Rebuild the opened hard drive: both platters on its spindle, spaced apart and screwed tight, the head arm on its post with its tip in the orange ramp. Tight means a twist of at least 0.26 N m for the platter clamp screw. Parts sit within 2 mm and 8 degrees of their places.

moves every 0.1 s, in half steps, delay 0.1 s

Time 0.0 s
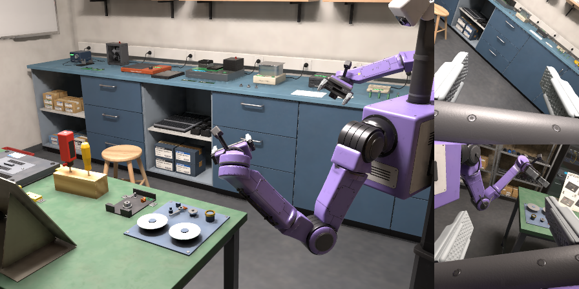C519 R605588640457507410417457537094e705558667 L511607557500507600593464503094e570660516

hold
B505500498
B518500494
B532500489
B537500487
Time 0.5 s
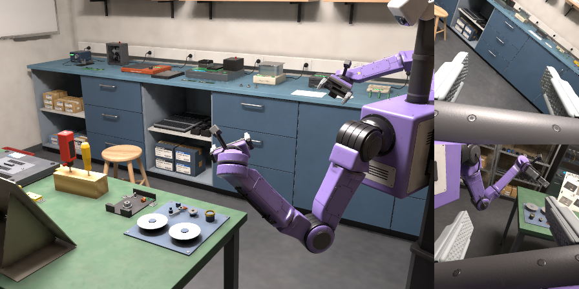C519 R603587644455507411418457538094e703558671 L508606562501506600593464501094e566660522

B531500489
B517500495
B511500505
B516500520
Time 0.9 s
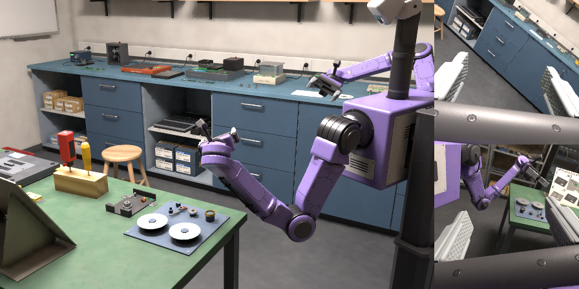C519 R598588655454507411418458539094e699558678 L501607574503507600593464500094e560661531

B530501536
L488506509 B543502549
R483508514 L486508511 B554503559
B561503566
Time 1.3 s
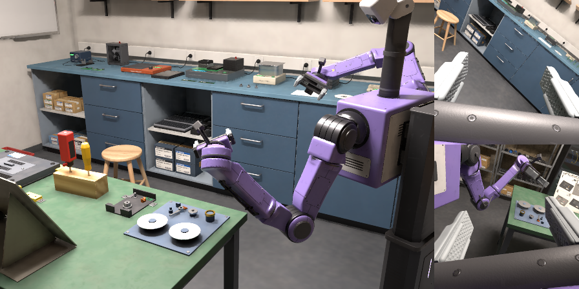C519 R576588660466507406414457529094e674558696 L491607567490507599592464512094e554660531

B565504572
B567505575
B567505575
B564504569
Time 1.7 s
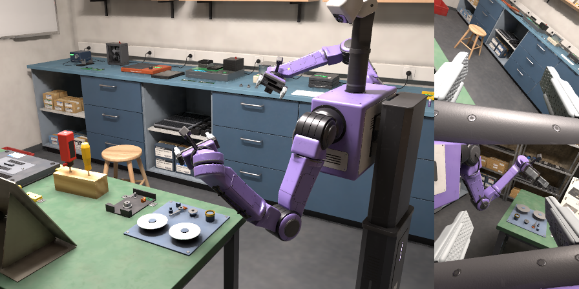C519 R540588661486507401410457509094e627558718 L476606553469507595588464531094e545660532

B557503561
B548503552
B537502541
B525501527
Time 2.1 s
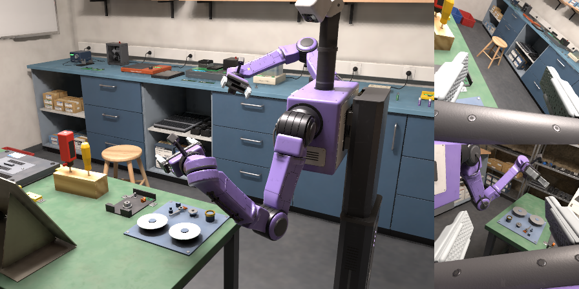C519 R512588659502507400410458495094e590558728 L466607542455507589582464545094e538660532

R506498501 L504498501 B511501511
B502501507
L507496503 B499501512
B500501524
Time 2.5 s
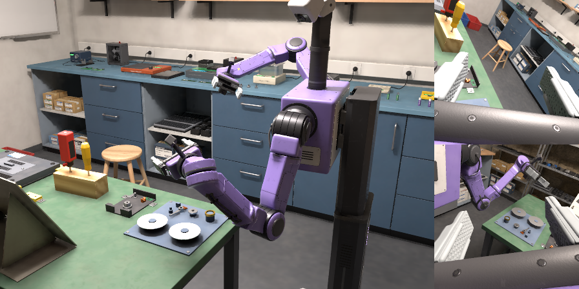C519 R509588658505507400410457493094e583558729 L466606539452507587581464547094e537660532

L497502497 B500501535
R493502497 B500501544
B500501553
B500501560
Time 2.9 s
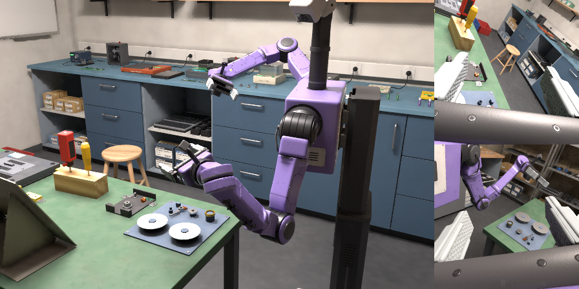C519 R502588647517507402411457482094e569558727 L474607524442507581574464556094e546660525

L503498497 B499501567
R500500498 L502500498 B499501573
B500501578
B500501582
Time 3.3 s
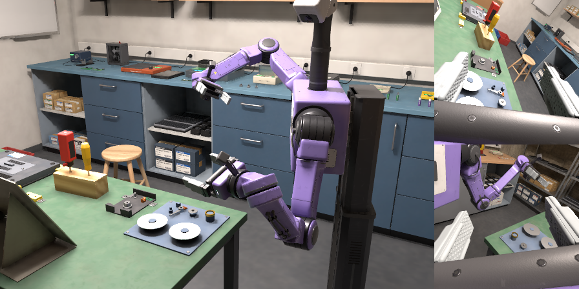C519 R496588627536507407417457464094e545558719 L494607501427507568562464570094e564660517

B500501584
L502500500 B499501586
B499501586
B499501584
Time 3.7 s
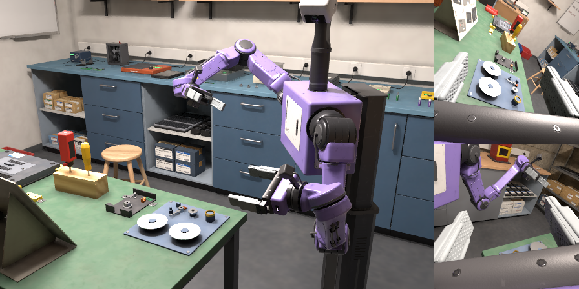C519 R494588602558507418428457445094e519558703 L522607479413507548543464583094e586660512

B500501582
R500500500 B500501578
B499501574
B499501567
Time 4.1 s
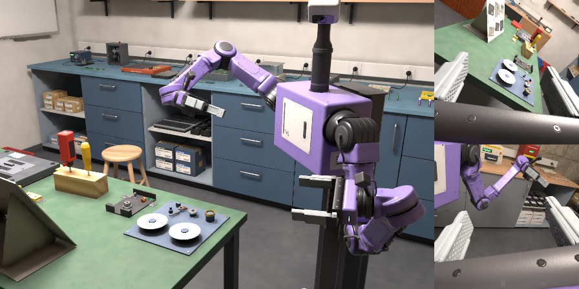C519 R497588579574507433442457431094e499558684 L552607466404507527523464590094e608660512

L500498502 B499501561
B499501553
B499501544
R498500502 B499501534
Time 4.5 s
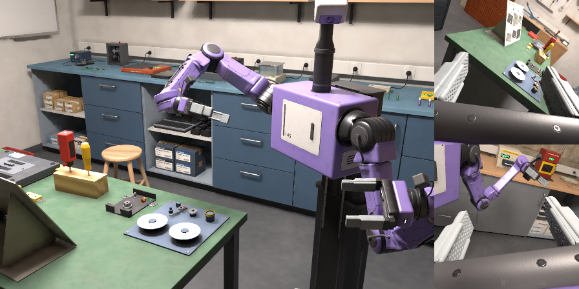C519 R503588564584507446453457422094e488558668 L574607461401507512509464593094e622660515

L497500503 B499501524
B499501514
R499500504 L496498501
hold
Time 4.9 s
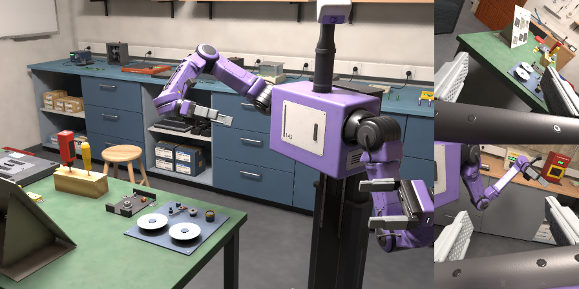C519 R505588560586507450457457420094e486558663 L581607460400507507504464593094e626661517

R498500502 L498500500
hold
hold
hold
R502508491506504499500 B500500500
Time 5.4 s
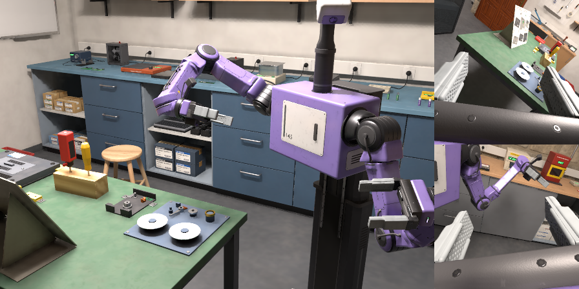C519 R505588561586507450457457420094e486558663 L581607460401507507504464593094e626661517

R504518483512508499500
R508538463526516498500
R510554445539524500500
R508574426551536499500
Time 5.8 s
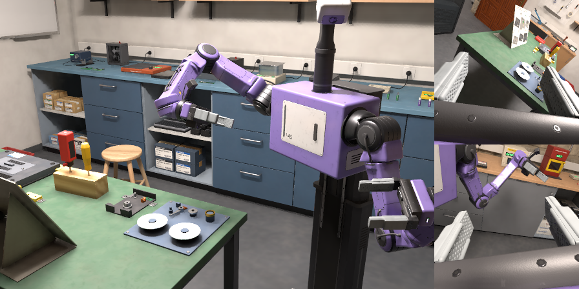C519 R506592557583511446452465419094e487555660 L581607461401507507504464593094e626661517

R502586418558546502500
R492596416558554504500
R479596421554560505500
R466596430551564507500
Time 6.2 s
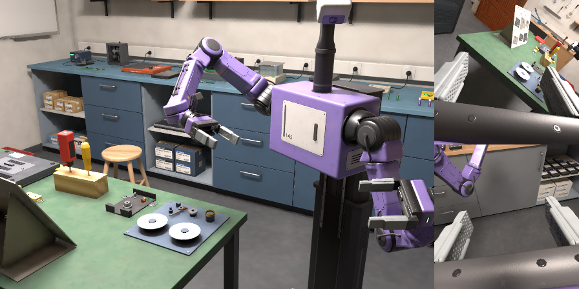C519 R506606543567532433432491428094e491548649 L581607460401507507504464593094e626661517

R455592436549566508500
R445588446545570509500
R441582456539572510500
R435574465536574513500
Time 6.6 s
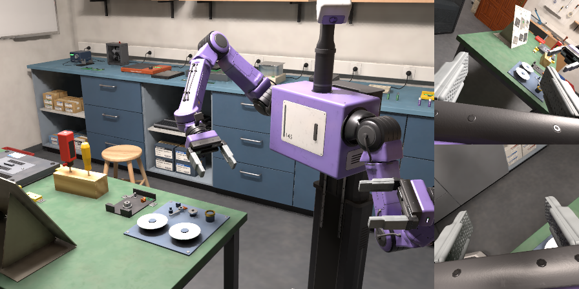C519 R498623532537554425409505459094e497542637 L581607460400507507504464593094e626661517

R431566474531576512500
R431556482527578511500
R434550490523580509500
R439542495518580508500
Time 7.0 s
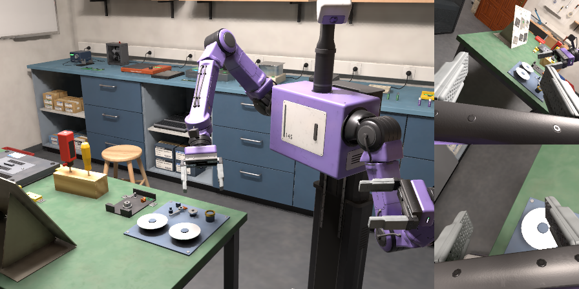C519 R487634527500569428400504504094e502541627 L581607460400507507504464593094e626661517

R447536499512580508500
R455528502505580505500
R466524503499580504500
R478524501495572503500e520516440
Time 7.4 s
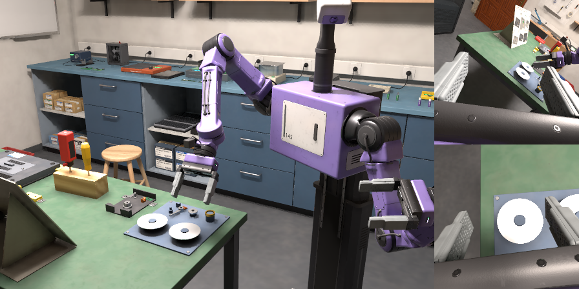C519 R478640527466574442413499549094e499546622 L581607460401507507504464593094e626661517

R488530501494558501500e522516440
R494534499494540501500
R498538500496524501500
R498534500498512500500
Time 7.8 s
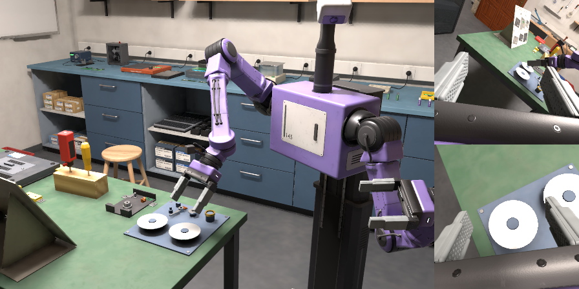C519 R475646527448572454434500575094e502549613 L581607460400507507504464593094e626660517

R500524502
R500512500
hold
hold
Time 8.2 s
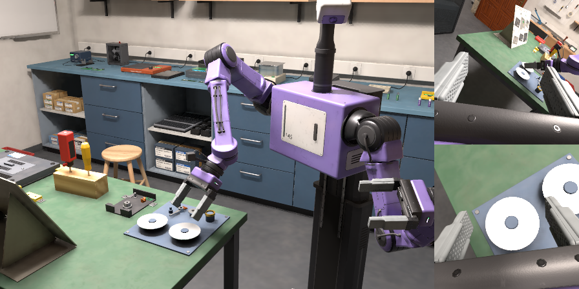C519 R475650527446572455436500577094e501551611 L581607460401507507504464593094e626660517

hold
R500506502
R500514500
R498530500
R498542498
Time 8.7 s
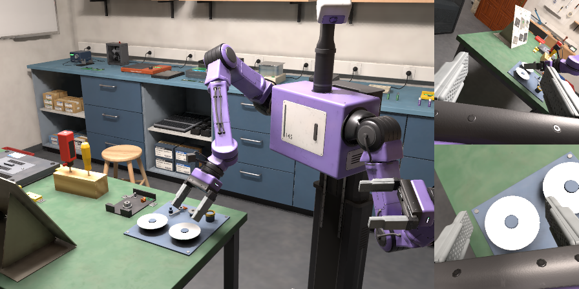C519 R475651527446572455436500577094e501552610 L581607460401507507504464593094e626660517

R496552501500502500500
R496554501
R498548500
R500536500
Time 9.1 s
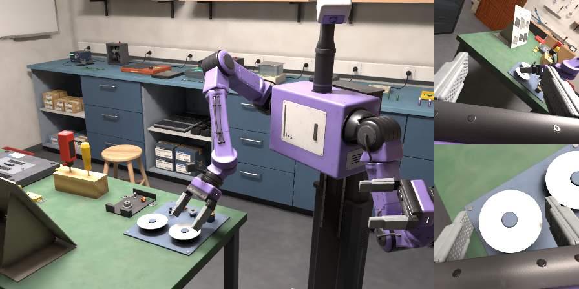C519 R475660527446572456437500578094e499558606 L581607460401507507504464593094e626660517

R500522500
R500512500
hold
hold
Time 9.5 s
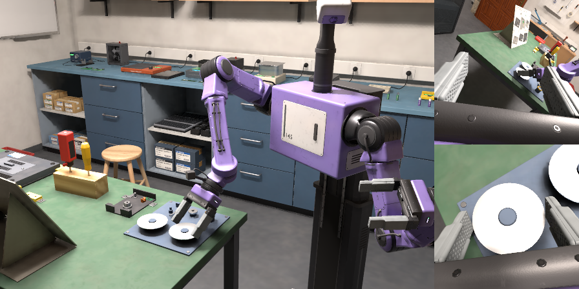C519 R475664527446572456437500578094e498561605 L581607460401507507504464593094e626660517

hold
R500500502500500500488
hold
hold
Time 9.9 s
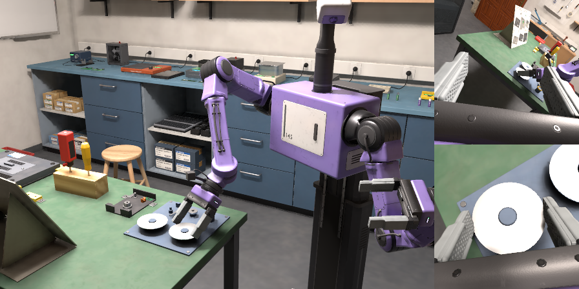C519 R475664527446572456437500578087e498561605 L581607460401507507504464593094e626660517

hold
R500500500
R500500500500500500494
hold
R500496500
R500492500
R498482502e507484505
R495474505
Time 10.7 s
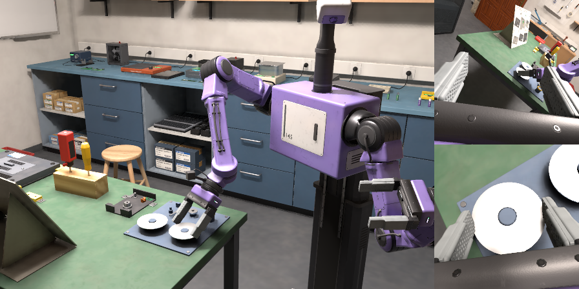C519 R475664527446572456437500578087e498560605 L581607460401507507504464593094e626660517

R480468519
R461470535
R435480557
R418490573
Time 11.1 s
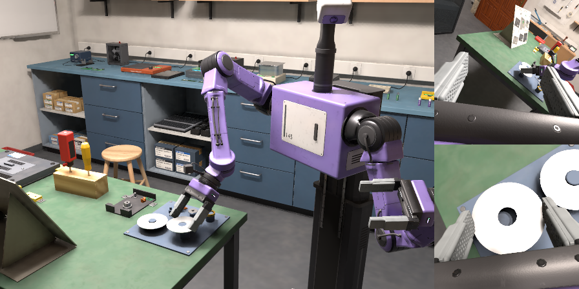C519 R471659531446571456437500578087e496556612 L581607460400507507504464593094e626660517

R408498584e463492574
R404500586e464496578
R406502586e468500577
R404500584e468504579
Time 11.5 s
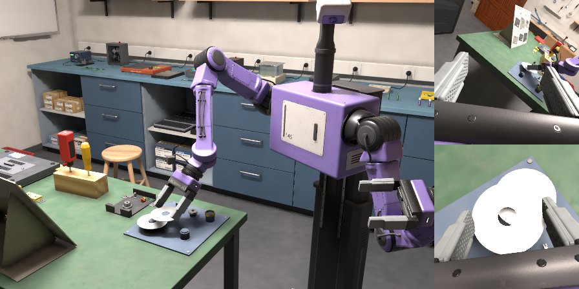C519 R455658545446571456437500577087e490555625 L581607460401507507504464593094e626661517

R404500584e472508578
R404500586e475510575
R404500586e479512572
R406500584e484512567
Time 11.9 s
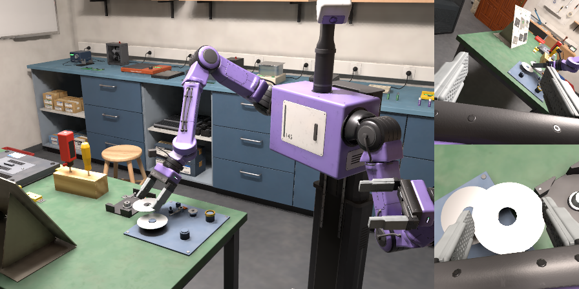C519 R438658560446572456437500577087e485556639 L581607460401507507504464593094e626661517

R414504576e486516556
R428510565e487520544
R451518546
R471524527
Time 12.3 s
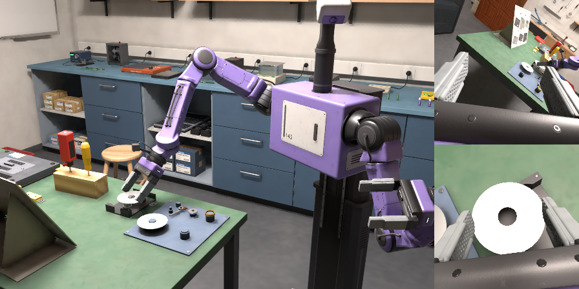C519 R424659573446572456437500577087e483560647 L581607461401507507504464593094e626661517

R488524511
R497518503
hold
hold
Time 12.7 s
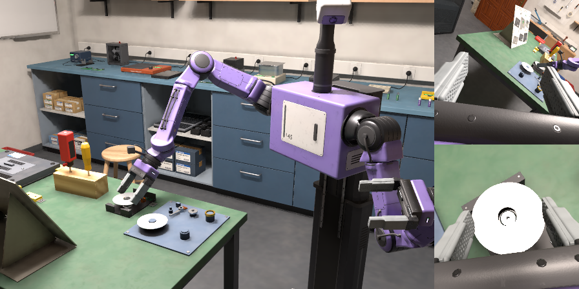C519 R421663575446571456437500578087e481563649 L581607460401507507504464593094e626661517

hold
R500502500
R500504500
R500508500
R500512500
